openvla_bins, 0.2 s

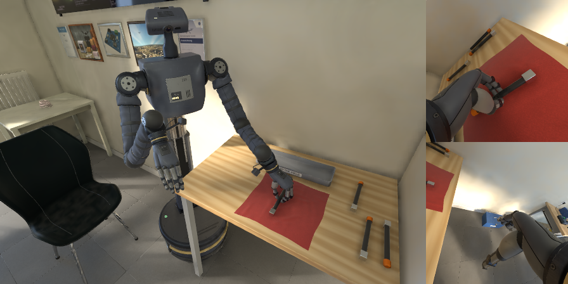R -138 130 772, 6 85 52, 46 44 -77, 96, tips 15 -12 123, 21 106 124, 4 106 125, -13 107 122, -28 104 102. L 297 246 936, 6 85 52, -80 -27 53, 10, tips 15 -33 124, 23 -59 125, 6 -59 125, -10 -42 56, -22 -42 51. Base. Camera 734, -6 -85 -52

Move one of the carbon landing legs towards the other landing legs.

128 128 128 128 128 128 255 128 128 128 128 128 128 128 128 128 128 128 128 128 128 128 128 130 129 128 128 128 0 127 136 131 129 124 130 128 124 130 128 128 128 128 128 128 128 128 128
